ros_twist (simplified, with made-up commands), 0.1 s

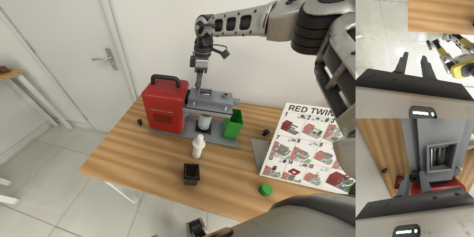R 571 -251 240, 0 0 -100, -91 40 0, 24. L 380 300 356, 0 0 -100, -64 -76 0, 34. Base. Head -16 45. Camera 118 -22 512, 68 -20 -71, -28 -96 0

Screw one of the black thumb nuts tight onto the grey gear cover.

right_twist: {linear: {x: 0.000, y: 0.000, z: 0.000}, angular: {x: 0.00, y: 0.00, z: -1.01}}
right_gripper: {position: 0.035}
left_twist: {linear: {x: 0.000, y: 0.000, z: 0.000}, angular: {x: 0.00, y: 0.00, z: 0.00}}
left_gripper: {position: 0.034}
cmd_vel: {linear: {x: 0.000, y: 0.000}, angular: {z: 0.00}}
head: {pan: 0.00, tilt: 0.00}
